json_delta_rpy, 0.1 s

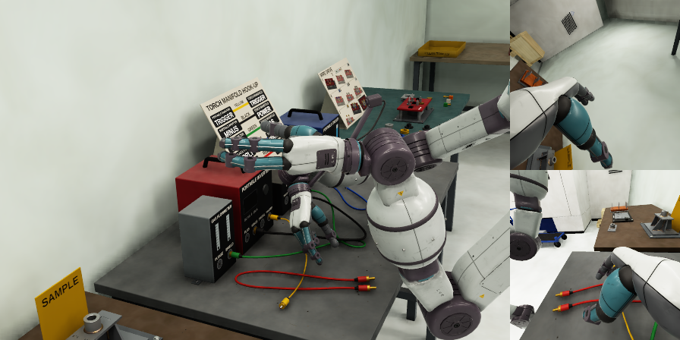R 596 -56 90, -56 17 -81, 36 93 -5, 48, tips 21 11 153, 21 104 154, 9 55 92. L 693 376 547, 95 -31 10, -31 -95 -2, 119, tips 21 14 152, 30 -130 154, 6 -130 154. Base. Camera 466 1378 881, 20 -91 -36, -98 -20 -4

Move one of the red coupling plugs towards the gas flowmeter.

{"right": {"position": {"x": -5.0, "y": 1.5, "z": -4.0}, "rotation": {"roll": 0.4, "pitch": -0.3, "yaw": 3.8}}}
